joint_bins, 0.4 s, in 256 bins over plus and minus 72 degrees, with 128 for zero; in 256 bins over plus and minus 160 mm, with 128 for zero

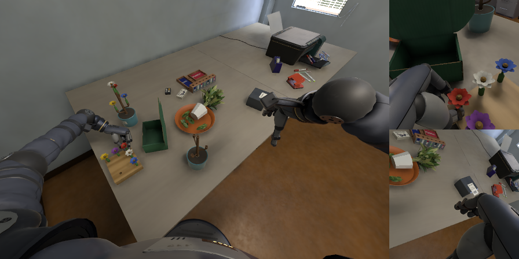R joints 68 55 -55 137 57 -100 69, 441 -192 328, 0 0 -100, 100 0 0, 96, tips 15 -12 123, 21 106 124, 4 106 125, -13 107 122, -28 104 102. L joints 41 51 -51 48 115 -85 -69, 466 390 48, -43 -26 -87, -51 86 0, 0, tips 15 -34 124, 18 -53 126, 6 -44 67, -9 -40 59, -21 -40 54. Torso joints 728. Base. Camera 125 9 683, 61 7 -79, 12 -99 0

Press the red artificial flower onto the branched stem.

128 128 128 128 128 128 128 255 128 128 128 128 128 128 128 128 128 128 128 128 128 128 128 130 134 129 139 130 126 137 1 129 128 128 128 128 128 128 128 127 128 128 127 128 128 127 128 128 128 128
